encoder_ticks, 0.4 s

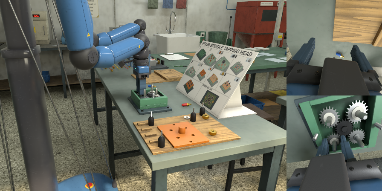R joints -40 2 98 0 -100 35, 361 19 64, 0 0 -100, 8 -100 0, 33. L joints 22 5 103 0 -108 67, 431 361 115, 0 0 -100, 100 -2 0, 94. Torso joints 770. Base. Camera 126 -1031 415, 22 92 -33, 97 -23 0
1595,2066,3160,2048,915,2450,33,2303,2103,3223,2047,817,2805,94,770,0,0,2048

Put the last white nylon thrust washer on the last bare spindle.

1595,2067,3179,2048,896,2450,30,2303,2103,3223,2047,817,2805,94,770,0,0,2048
